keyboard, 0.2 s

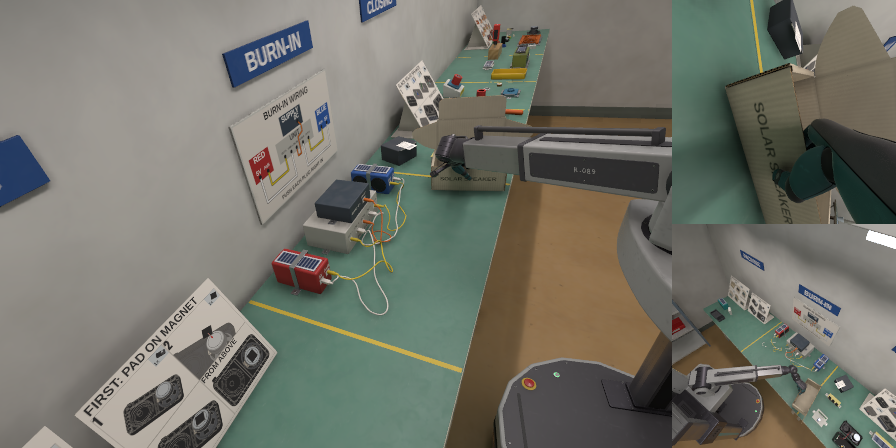R 382 713 1195, 57 82 -1, 2 0 100, 0, tips 16 43 122, 20 56 121, 4 52 123, -13 49 119, -28 51 106. Base. Camera 785, -9 58 81, 99 15 0

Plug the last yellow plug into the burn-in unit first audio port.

> a7 r1 s19 q7
